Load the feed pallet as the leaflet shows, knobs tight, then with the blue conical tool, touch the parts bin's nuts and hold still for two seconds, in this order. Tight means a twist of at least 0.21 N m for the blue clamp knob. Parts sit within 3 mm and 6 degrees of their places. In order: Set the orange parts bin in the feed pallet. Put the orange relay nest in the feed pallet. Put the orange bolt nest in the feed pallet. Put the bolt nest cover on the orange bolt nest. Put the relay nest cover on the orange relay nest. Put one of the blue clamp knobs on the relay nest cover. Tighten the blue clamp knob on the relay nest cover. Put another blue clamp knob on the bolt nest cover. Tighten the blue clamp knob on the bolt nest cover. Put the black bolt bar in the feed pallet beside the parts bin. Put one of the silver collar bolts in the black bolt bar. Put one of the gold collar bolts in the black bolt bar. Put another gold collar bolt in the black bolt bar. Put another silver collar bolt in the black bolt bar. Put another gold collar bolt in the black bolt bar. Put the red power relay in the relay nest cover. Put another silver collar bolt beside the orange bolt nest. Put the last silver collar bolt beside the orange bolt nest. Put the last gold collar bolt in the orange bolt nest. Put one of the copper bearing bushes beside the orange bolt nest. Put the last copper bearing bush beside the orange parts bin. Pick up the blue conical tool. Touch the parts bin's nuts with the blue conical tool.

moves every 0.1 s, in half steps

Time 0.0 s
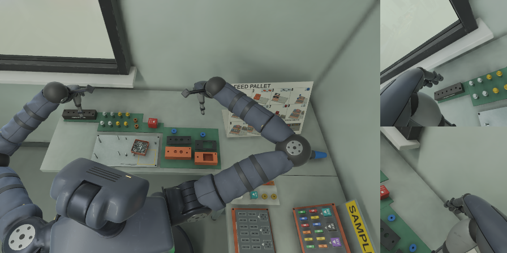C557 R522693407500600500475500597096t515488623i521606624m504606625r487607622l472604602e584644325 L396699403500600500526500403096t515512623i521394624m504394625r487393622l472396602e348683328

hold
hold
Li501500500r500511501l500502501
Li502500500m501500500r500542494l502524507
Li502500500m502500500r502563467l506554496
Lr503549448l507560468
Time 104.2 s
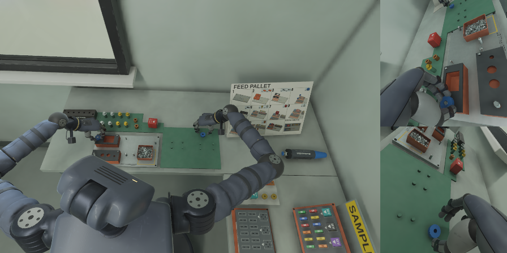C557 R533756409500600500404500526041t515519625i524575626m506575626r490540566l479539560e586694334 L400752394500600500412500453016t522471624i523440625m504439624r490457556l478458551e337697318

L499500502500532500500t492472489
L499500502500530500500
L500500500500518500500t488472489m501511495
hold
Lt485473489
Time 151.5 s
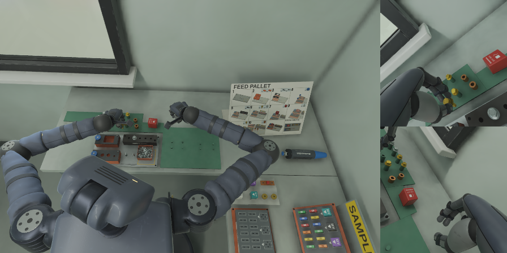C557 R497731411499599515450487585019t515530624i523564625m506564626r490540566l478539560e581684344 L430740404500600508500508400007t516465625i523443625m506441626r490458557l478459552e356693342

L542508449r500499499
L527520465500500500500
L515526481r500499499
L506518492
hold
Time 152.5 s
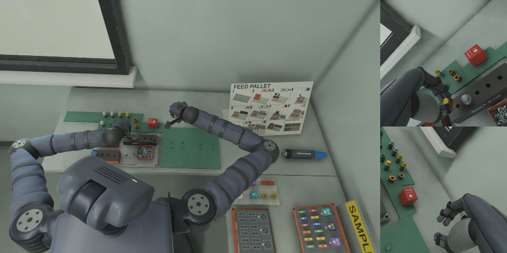C557 R497731411499599515450487585019t515530624i523564625m506564626r490540566l478539560e581684344 L437745396492599512499512401007t515464625i523443625m506441627r490457556l478458551e361697344

L503504500
L500506500
L498508499
L500510500
L500510500i500504499m500510495
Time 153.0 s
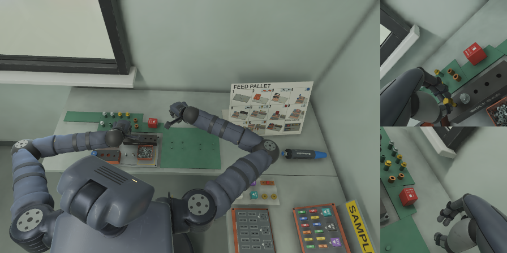C557 R497731411499599515450487585019t515530624i523564625m506564626r490540566l478539560e581684344 L437747396492599512499512401007t515464625i523443625m506441627r490457556l478458551e362698345

L501510498
L501510498
L498510499
L498510499
hold
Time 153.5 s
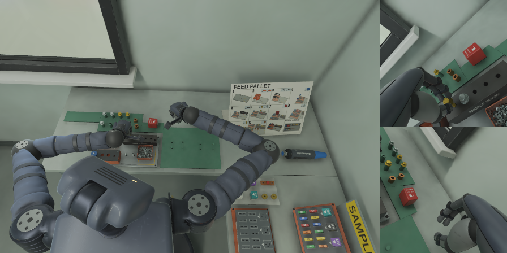C557 R497731411499599515450486585019t515530624i523564625m506564626r490540566l478539560e581684344 L438747396492599513499513401007t516464625i524443625m506441626r490457556l478458551e362698345

hold
L498496499e500490503
L498486499e498484503
L499486502500500500500
hold
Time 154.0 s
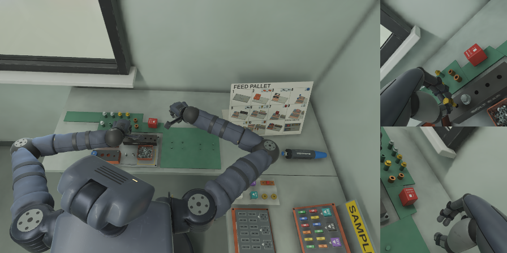C557 R497731411499599515450487585019t515530624i523564625m506564626r490540566l478539560e581685344 L437746396492599512499512401007t515464625i524443625m506441626r490457556l478458551e362696345

hold
hold
L498498503494500495500
L496496505490500490500
L496498502493500492500
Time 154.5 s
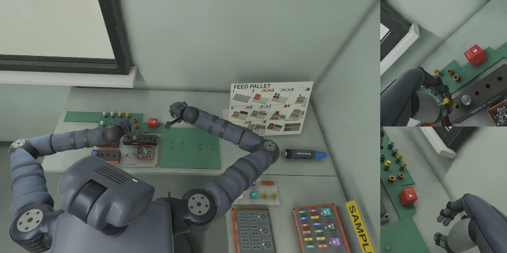C557 R497731411499599515450486585019t515530624i523564625m506564626r490540566l478539560e581684344 L437745396496600508499508400007t515464625i524443625m506441626r490457556l478458551e361696344

L498502499
L500504500
L500508500
L500510500
L500510500
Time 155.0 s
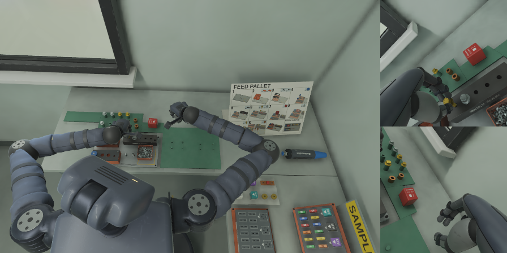C557 R497731411499599515450487585019t515530624i523564625m506564626r490540566l478539560e581684344 L437747396497600507499507400007t515464625i524443625m506441626r490457556l478458551e361697344

L500510500
L500510500
hold
hold
hold
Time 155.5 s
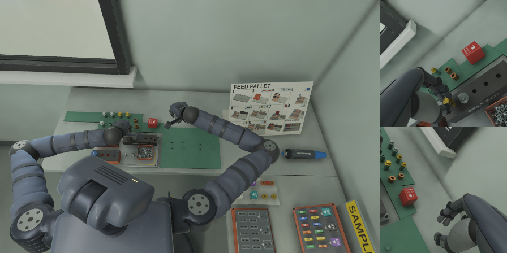C557 R497731411499599515450487585019t515530624i523564625m506564626r490540566l478539560e581684344 L437749396497600507499507400007t515464625i524443625m506441626r490457556l478458551e361698344

L498510499
L498522499
L500522500i499503499m499511494
L500514500t500491497i499502499m499509496
Lt500497499i500501500m500503499
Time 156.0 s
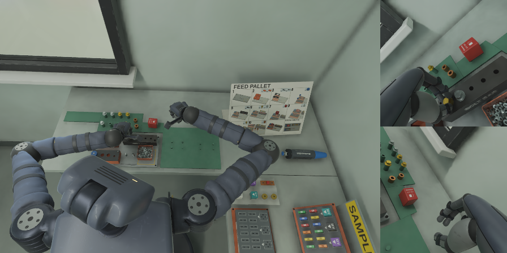C557 R497731411499599515450487585019t515530624i523564625m506564626r490540566l478539560e581684344 L437753396497600507499507400007t515464624i524443625m506441626r490457556l478458551e361700343

Lt500501500i500499500m501499500
L500498500t500502500i500498500m501497500
Lt500503500i500497500m500496500
Lt500504500i500496500m500495500
Lt500504500i500495500m500497499r500500503l501502502
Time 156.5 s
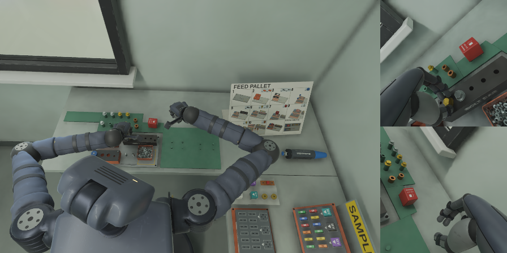C557 R497731411499599515450487585019t515530624i523564625m506564626r490540566l478539560e581684344 L437753396497600507499507400016t515469625i524439625m506436626r490457556l478458551e361700343

Li500497500r500501504l501503503
Lm500500499r500502507l500502506
Lr500501504
Lm500501500r500499503l501500503
Lr500500502l501500502
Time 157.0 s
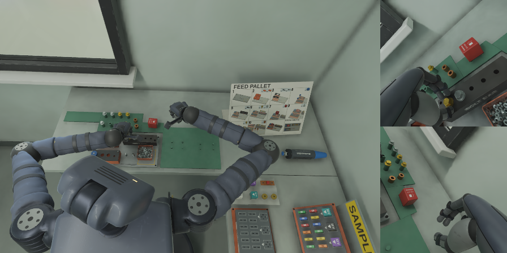C557 R497731411499599515450487585019t515530624i523564625m506564626r490540566l478539560e581684344 L437753396497600507499507400019t515470625i524437625m507436625r490458563l479461558e361700343

L500496500i499500500r500500502
L498476499l500500501
L491454498r500501501l500500501e487470500
L470442502r500501501
R493502499t500497500i500503500m500502499 L452438503
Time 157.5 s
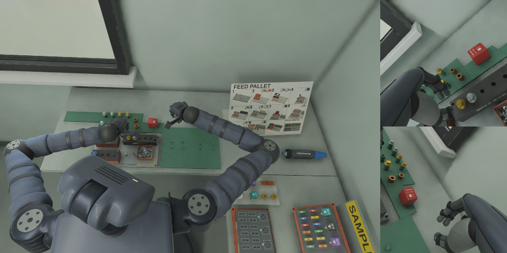C557 R497731411499599515450486585019t515530624i523564625m506564626r490540566l478539560e581684344 L433742397496600508499508400019t515470625i523437625m506436625r490460565l479461559e358695343

R463508504 L438436505
R430516508497500500500i500502500m500502500 L429436506
R407522511496500502500 L425436507
R396524512 L427436506e455462457
R393524513497502500500 L431438504e456460455
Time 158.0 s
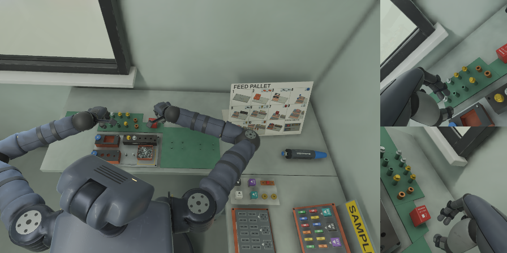C557 R475736414498599513450488586024t515527624i524566625m506567625r490540566l478539560e567688356 L413724398497600508499508400019t515470625i523437625m506436625r490460566l479461560e345685332

R395524511496502502500 L433440504
R395524511498500503500e409516545 L441448504
R393522513499500502500e406512538 L449454506
R393524513499500502500e401516532 L459464503
R397524511498500503500e406516523 L469472501
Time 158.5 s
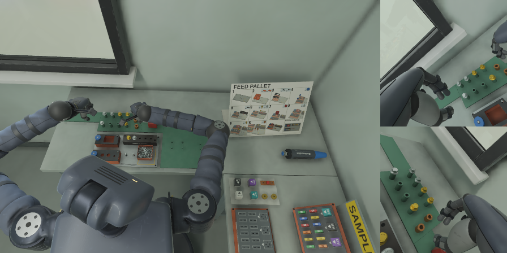C557 R446743418497600509450490586024t515527624i524566625m506567625r490540566l478539560e540693369 L399712399497600508499508400019t515470625i523437625m506436625r490460566l479461560e337679323

R409522509498500503500 L483484502
R424520509499500502500
R445522508499500502500
R465524506
R483516502 L501500498
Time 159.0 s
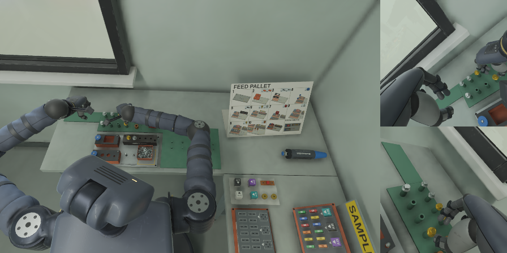C557 R429749420496600507450492586024t515527624i524566625m506567625r490540566l478539560e521697371 L398711400497600508499507400019t515470625i523437625m506436625r490460566l479461560e336678322

R496506499
hold
hold
hold
hold
R500510500
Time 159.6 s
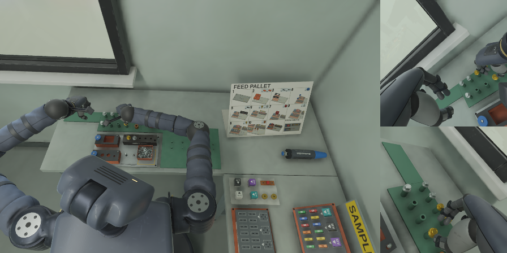C557 R429750420495600508451491586024t515527624i524566625m506567625r490540566l478539560e521698371 L398711399497600508499507400019t515470625i523437625m506436625r490460566l479461560e336678322

R501520498
R501524498
R502522501t500503500i500496500m500496500
R500518500t500504500i500495500m500495500
R500510500i500495500m500495500
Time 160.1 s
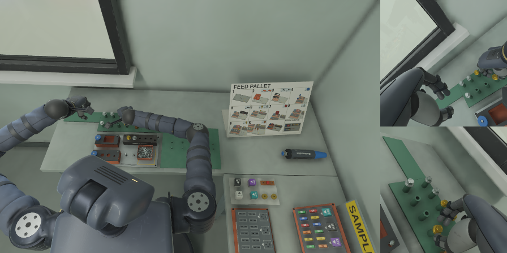C557 R429755420496600507450491586019t515529624i524563625m506563625r490540566l478539560e520701370 L398711400497600508499507400019t515470625i523437625m507436625r490460566l479461560e336678322

R500506500t500503500i500495500m500495500
Rt500503500i500495500m500495500
Ri500495500m500495500
Rt500498501i500495500m500499500
Rt500498500i500494500
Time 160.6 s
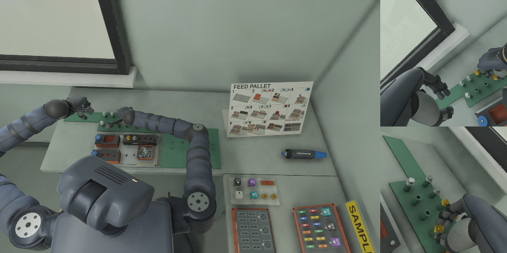C557 R429756420495600508451491586011t515531624i524556626m506558626r490540566l478539560e520701370 L398711399497600508499508400019t515470625i523437625m506436625r490460566l479461560e336678322

Rt501505499i500499499m500497499r500500499
Rt501510497i499498498m500495498r500500497l501501498
Rt500506499m500496499
R501498498t500506499i499497499m499495498r500500497l501500497
R500480500t500507498r500500497l500500498e501480506
